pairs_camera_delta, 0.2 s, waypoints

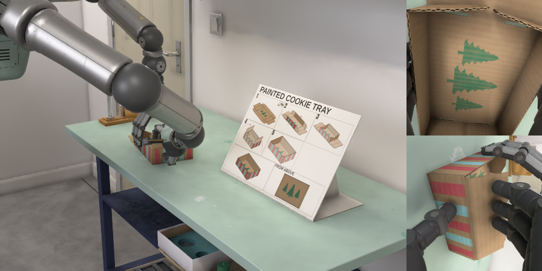R -115 30 1681, -35 15 93, -16 -98 9, 38, tips 0 -29 145, 23 27 146, 0 27 146, -23 27 146. L -148 3 1816, 2 95 32, 88 -16 44, 126, tips 0 81 142, 23 -64 147, 0 -66 146, -23 -68 147. Base. Camera 628, 0 -95 -32

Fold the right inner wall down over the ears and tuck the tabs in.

R: position x=-2 y=+1 z=+5 rotation rx=-8.5 ry=+1.1 rz=-3.2 grip=+5 thumb thumb_x=+0 thumb_y=-3 thumb_z=+0 index index_x=+0 index_y=+1 index_z=+0 middle middle_x=+0 middle_y=+1 middle_z=+0 ring ring_x=+0 ring_y=+1 ring_z=+0 | L: position x=+0 y=+1 z=+1 rotation rx=-0.1 ry=-0.1 rz=+0.1 grip=-12 thumb thumb_x=+0 thumb_y=-12 thumb_z=+5 index index_x=+0 index_y=+6 index_z=+1 middle middle_x=+0 middle_y=+9 middle_z=+2 ring ring_x=+0 ring_y=+9 ring_z=+3 | base forward=+0 left=+0 turn_left=+0.0
